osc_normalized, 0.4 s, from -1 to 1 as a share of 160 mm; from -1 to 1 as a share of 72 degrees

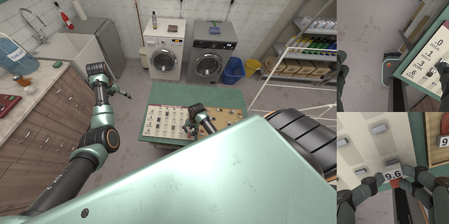R 303 -278 60, -18 11 -98, -70 -72 5, 21, tips 0 -20 146, 12 20 147, -12 16 146. L 614 91 251, 0 0 -100, 0 -100 0, 126, tips 0 75 145, 12 -74 147, -12 -74 147. Base. Head -24 60. Camera 115 -29 830, 45 -20 -87, -41 -91 0

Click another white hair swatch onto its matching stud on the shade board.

[0.001, 0.000, -0.063, 0.013, 0.028, -0.003, 0.91, 0.000, 0.000, 0.000, 0.000, -0.006, -0.001, 0.000, 0.000, 0.000, 0.000, 0.000, 0.000, 0.000, 0.000, 0.000, -1.00, 0.000, 0.000, 0.000, 0.000, 0.000, 0.000, 0.000, 0.000, 0.000, 0.000, 0.000, 0.000, 0.000, 0.000]
